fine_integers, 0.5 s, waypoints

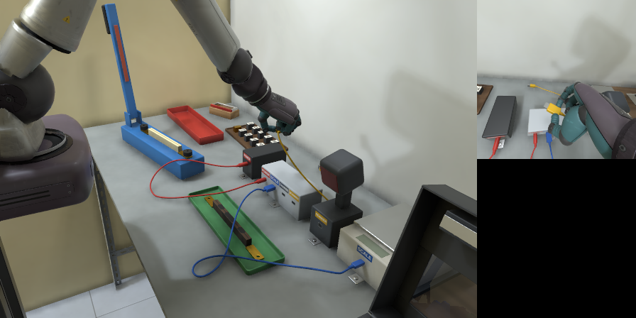R 614 56 186, 13 29 -95, 91 -41 0, 5, tips 18 33 106, 18 61 108, 6 45 62, -10 43 56, -22 42 51. Base. Camera 127 -726 583, 38 80 -46, 90 -43 0
61450,5602,18613,-24646,-15969,-3974,542,1826,3268,10623,1830,6118,10816,615,4500,6218,-989,4306,5600,-2181,4165,5054,0,0,0

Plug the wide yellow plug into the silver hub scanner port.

55098,-421,16754,-28764,-8611,-4466,0,2183,5685,9116,2392,3811,9128,616,4503,6209,-1000,4329,5595,-2143,4168,5045,16,8,3
